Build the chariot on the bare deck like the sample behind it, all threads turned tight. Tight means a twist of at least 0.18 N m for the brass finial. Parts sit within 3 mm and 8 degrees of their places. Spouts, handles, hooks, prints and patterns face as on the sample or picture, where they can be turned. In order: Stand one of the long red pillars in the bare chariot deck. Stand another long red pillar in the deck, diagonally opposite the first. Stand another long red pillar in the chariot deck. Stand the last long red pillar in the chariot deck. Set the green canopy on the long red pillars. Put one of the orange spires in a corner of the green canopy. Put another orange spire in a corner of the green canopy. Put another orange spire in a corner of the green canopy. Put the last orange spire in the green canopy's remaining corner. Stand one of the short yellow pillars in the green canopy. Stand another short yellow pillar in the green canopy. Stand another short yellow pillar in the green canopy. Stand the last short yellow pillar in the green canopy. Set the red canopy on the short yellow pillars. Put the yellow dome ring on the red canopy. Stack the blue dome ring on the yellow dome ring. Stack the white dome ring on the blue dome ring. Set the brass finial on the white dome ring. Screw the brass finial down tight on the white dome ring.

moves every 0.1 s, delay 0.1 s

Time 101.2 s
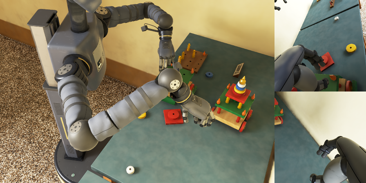C546 R552696402500600500599500485048t515516624i523578625m506579625r490540566l479539559e460678374 L531729512499600492496508600027t515474624i523432625m506432625r490459564l479461559e517708613

Lr500501501
Lr500501501
R500497500e500497500 L500497500e500495500
R500492500e500493500 L500492500e500490500
R500487500e500487500 L500487500e500486500
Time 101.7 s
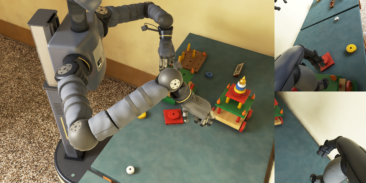C546 R552695402500600500599500485048t515516624i523578625m506579625r490540566l479539559e460678374 L531727511499600492496508600027t515474624i523432625m506432625r490460566l479461560e517707613

R499482500e499482500 L499483500e500482500
R499478500e500480500 L499478500e501479499
R500475500e501479501 L500475501e501478499
R500478500e501480501 L500477500e501480499
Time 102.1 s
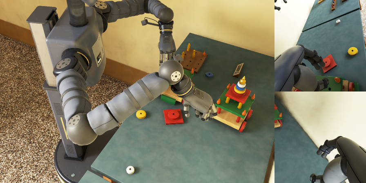C546 R552687402500600500599500485048t515516624i523578625m506579625r490540566l479539559e460671374 L531719511499600492496508600027t515474624i523432625m506432625r490460566l479461560e517699613

R500482500e500482500 L500482500e500482499
R500482500e500482500 L500482500e500482499
R500482500e500482500 L500482500e500482500
R499482501e500482500 L499482500e500482500
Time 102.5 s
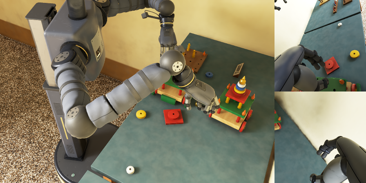C546 R552678402500600500599500485048t515516624i523578625m506579625r490540566l479539559e460662374 L531710512499600492496508600027t515474624i523432625m506432625r490460566l479461560e517691612

R500482501e500482500 L499482500e500482500
R500482500e500482500 L500482500e500482500
R500482500e500482500 L500482500e500482500
R500482500e500482500 L500482500e500482500
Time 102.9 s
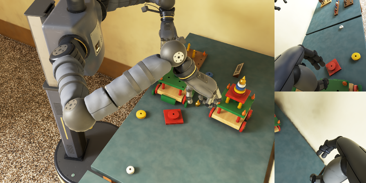C546 R552670402500600500599500485048t515516624i523578625m506579625r490540566l479539559e460654374 L531702511499600492496508600027t515474624i523432625m506432625r490460566l479461560e517683612

R500482500e500482500 L500482500e500482500
R500482500e500482500 L500483500e500482500
R500482500e500483500 L500483500e500482500
R500483500e500483500 L500483501e500483500
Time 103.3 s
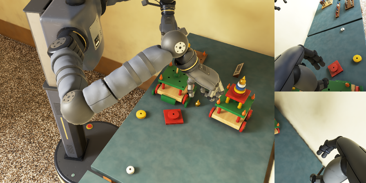C546 R552663402500600500599500485048t515516624i523578625m506579625r490540566l479539559e460646374 L531696511499600492496508600027t515474624i523432625m506432625r490460566l479461560e517675612

R499484500e500484500 L500483501e500484500
R499484500e500485499 L500484500e500485499
R500482500e500482499 L500482500e500482499
R500479500e500478500 L499479500e500478500
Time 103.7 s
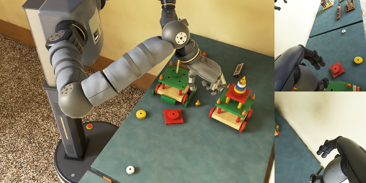C546 R552655402500600500599500485048t515516624i523578625m506579625r490540566l479539559e460639374 L531687512499600492496508600027t515474624i523432625m506432625r490460566l479461560e517668612

R500480500e499479500 L499480500e500479500
R500481501e500481500 L500481500e500481500
R500484500e499482499 L500484500e500482500
R500489500e498485499 L500489500e499485500
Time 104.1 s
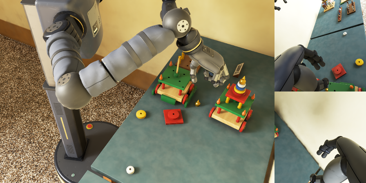C546 R552646402500600500599500485048t515516624i523578625m506579625r490540566l479539559e460630374 L531678512499600492496508600027t515474624i523432625m506432625r490460566l479461560e517659613

R500494500e498492499 L500495500e499492500
hold
hold
hold
hold
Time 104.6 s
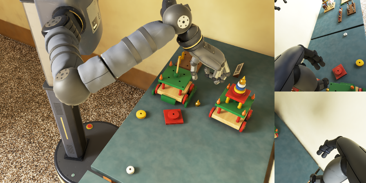C546 R552644402500600500599500485048t515516624i523578625m506579625r490540566l479539559e460626374 L531677511499600492496508600027t515474624i523432625m506432625r490460566l479461560e517655613

L501501502500499500500
L507510509500492500500
L514520517500484500500
L521527525500481500500
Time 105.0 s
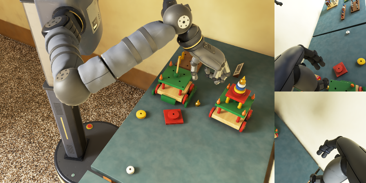C546 R552644402500600500599500485048t515516624i523578625m506579625r490540566l479539559e460626374 L533680514499600493487507599027t515474624i523432625m506432625r490460566l479461560e515656614

L524530530500481500500
L526530531500480499500
L527530530500480499500
L527530530501481500500
